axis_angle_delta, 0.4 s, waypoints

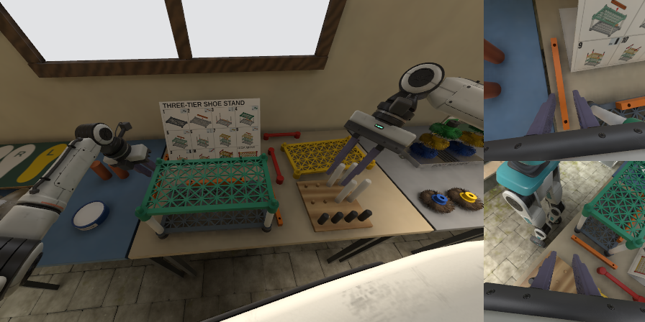R 346 -354 224, -18 47 -87, 93 36 0, 36. L 643 220 66, 22 -20 -95, -21 -96 16, 38. Base. Head -15 47. Camera 147 -21 584, 66 -18 -73, -26 -97 0

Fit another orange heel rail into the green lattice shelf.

right position: 0.0 -0.6 -0.3; rotation: -0.05 -0.11 -0.99 1.2
left position: 0.0 0.0 -0.9; rotation: 0.12 -0.96 0.26 0.4
base: 0.0 0.0 0.0
